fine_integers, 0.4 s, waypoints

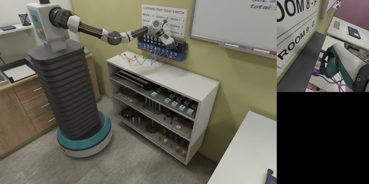R 582 -628 1037, 34 2 -94, -2 -100 -3, 0, tips 16 36 107, 18 56 109, 7 45 63, -10 43 56, -22 42 51. Base. Camera -515 -1324 1549, 58 57 -58, 68 -73 -3
58152,-62772,103699,-30736,423,-5397,0,1569,3578,10652,1841,5551,10940,668,4529,6315,-1032,4321,5613,-2241,4212,5120,0,0,0

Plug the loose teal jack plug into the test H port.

59265,-62523,103801,-30778,407,-5711,23,2190,6010,8950,2409,3195,8988,667,4529,6217,-1037,4328,5580,-2127,4130,5083,2,-11,3
